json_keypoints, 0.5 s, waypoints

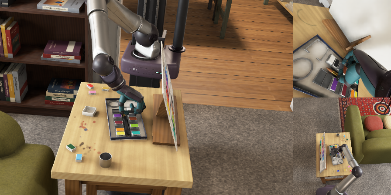R 549 21 17, 19 6 -98, -31 95 0, 9, tips 18 29 107, 18 62 108, 6 43 74, -10 40 66, -21 39 60. Base. Camera 1713 166 818, -85 -7 -52, -13 99 9
{"arm": {"points": [526.3, 13.8, 134.3, 553.9, 7.3, 16.8, 545.0, 34.8, 16.8], "thumb": [17.7, 28.8, 106.7], "index": [17.9, 62.1, 107.6], "middle": [6.4, 43.3, 74.5], "ring": [-9.8, 40.3, 65.7], "little": [-20.9, 38.6, 59.5]}, "base": [0.0, 0.0, 0.000]}

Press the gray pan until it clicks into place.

{"arm": {"points": [526.2, 14.0, 116.3, 552.5, 11.5, -1.2, 546.5, 30.6, -1.2], "thumb": [18.3, 35.8, 103.9], "index": [19.2, 55.1, 104.9], "middle": [6.4, 43.3, 71.5], "ring": [-9.8, 40.3, 62.7], "little": [-20.5, 38.7, 56.9]}, "base": [-0.1, 0.1, 0.000]}
